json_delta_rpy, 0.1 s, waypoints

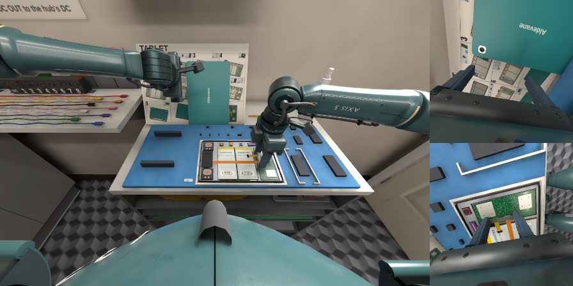R 396 -145 31, 1 1 -100, -100 1 -1, 50. L 623 126 175, 87 0 -50, -50 0 -87, 110. Base. Head 0 46. Camera 110 0 388, 70 0 -72, 0 -100 0

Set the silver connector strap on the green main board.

{"right": {"position": {"x": 0.0, "y": -0.1, "z": -0.3}, "rotation": {"roll": -0.5, "pitch": 0.1, "yaw": 0.5}, "grip": 0.55}, "left": {"position": {"x": -0.2, "y": -0.1, "z": 0.3}, "rotation": {"roll": 0.0, "pitch": 0.2, "yaw": 0.0}}, "base": {"forward": -0.4, "left": -0.1, "turn_left": 0.0}, "head": {"pan": 0.5, "tilt": -0.4}}
